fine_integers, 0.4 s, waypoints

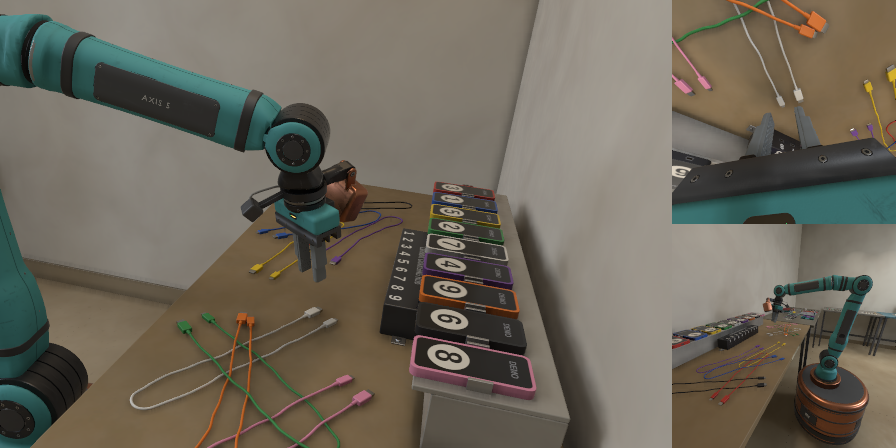R 534 -22 115, 17 12 -98, -59 81 0, 30. Camera 495 -807 513, 8 92 -37, 99 -5 10
53421,-2159,11456,-9116,27972,932,3015

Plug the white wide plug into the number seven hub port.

53026,1256,6699,-10861,26854,1403,3015
